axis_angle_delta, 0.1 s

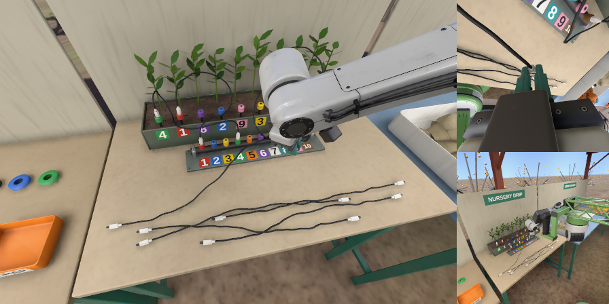R 804 -52 164, 9 -37 -93, 67 -67 33, 11. Base. Head -12 50. Camera 518 179 535, 63 -13 -77, -21 -98 0

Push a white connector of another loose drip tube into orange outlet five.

position: 1.7 2.1 0.8; rotation: 0.56 -0.60 -0.57 9.7; gripper: 0.0
base: 0.0 0.0 0.0
